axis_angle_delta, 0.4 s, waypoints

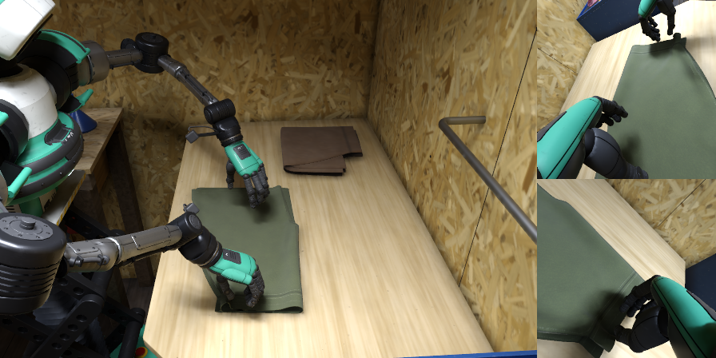R 457 -174 48, -2 -1 -100, 99 13 -2, 20, tips 15 29 124, 21 63 126, 4 64 125, -13 64 121, -28 66 109. L 462 126 98, -4 6 -100, -64 76 7, 85, tips 15 3 125, 21 -97 126, 4 -97 126, -12 -97 122, -28 -98 106. Base. Camera 505 -848 773, 2 84 -54, 100 -4 -2

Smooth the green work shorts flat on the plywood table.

right position: 0.2 0.1 -1.8; rotation: 0.38 0.59 0.71 0.3; gripper: 0.8; thumb: 0.0 0.6 -0.1; index: 0.0 -0.4 -0.1; middle: 0.0 -0.3 0.0; ring: 0.0 -0.2 0.0; little: 0.0 -0.2 0.0
left position: 0.0 0.0 0.1; rotation: 0.42 0.32 0.85 0.1; gripper: 8.6; thumb: 0.0 0.0 0.0; middle: 0.0 0.0 0.0; ring: 0.0 0.0 0.0; little: 0.0 0.0 0.0
